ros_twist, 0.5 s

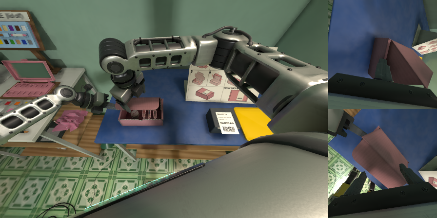R 417 -9 968, 20 -7 -98, 64 -75 18, 93. L 493 93 858, 5 -67 -74, -24 -72 64, 0. Base. Head -19 55. Camera 108 -23 1311, 54 -19 -82, -33 -95 0

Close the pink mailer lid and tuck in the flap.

right_twist: {linear: {x: 0.005, y: -0.001, z: -0.046}, angular: {x: -0.01, y: -0.02, z: 0.00}}
right_gripper: {position: 0.090}
left_twist: {linear: {x: 0.000, y: -0.002, z: -0.021}, angular: {x: 0.00, y: 0.00, z: 0.00}}
left_gripper: {position: 0.000}
cmd_vel: {linear: {x: 0.000, y: 0.000}, angular: {z: 0.000}}
head: {pan: 0.00, tilt: 0.00}
